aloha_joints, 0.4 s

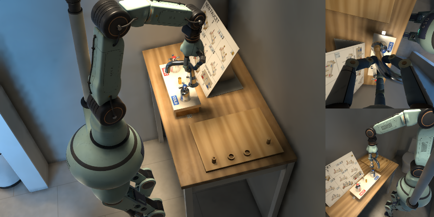R joints -17 2 111 -1 63 -141, 365 112 263, -5 0 -100, -93 37 5, 15, tips 0 -14 145, 12 8 146, -15 10 146. Torso joints 292. Base. Camera 18 -987 1323, 12 65 -75, 96 -28 -9
[-0.297, 0.039, 1.939, -0.025, 1.100, -2.453, 0.11, 0.000, -0.014, 0.145, 0.012, 0.008, 0.146, -0.015, 0.010, 0.146, 0.292, 0.000, 0.000, 0.000]

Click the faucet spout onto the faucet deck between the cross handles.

[-0.535, 0.139, 1.898, -0.016, 1.062, -2.471, 0.28, 0.000, 0.019, 0.121, -0.029, -0.017, 0.101, 0.027, -0.016, 0.102, 0.292, 0.000, 0.000, 0.000]
